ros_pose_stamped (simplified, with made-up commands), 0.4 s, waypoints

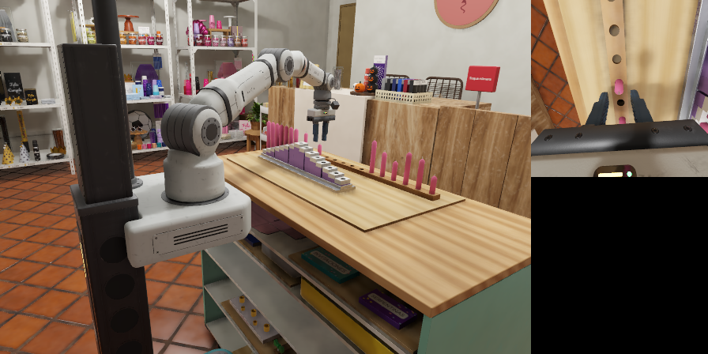R 727 327 92, -1 0 -100, -100 0 1, 34. Base. Camera -245 -820 409, 50 81 -31, 85 -52 1
pose: {position: {x: 0.7270, y: 0.3273, z: 0.0923}, orientation: {x: 0.706, y: -0.708, z: -0.003, w: 0.001}}
gripper: {position: 0.0340}
base: {forward: 0.0000, left: 0.0000, turn_left: 0.000}

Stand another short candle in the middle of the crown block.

pose: {position: {x: 0.7270, y: 0.3271, z: 0.0453}, orientation: {x: 0.703, y: -0.711, z: -0.001, w: -0.004}}
base: {forward: 0.0001, left: 0.0000, turn_left: 0.000}
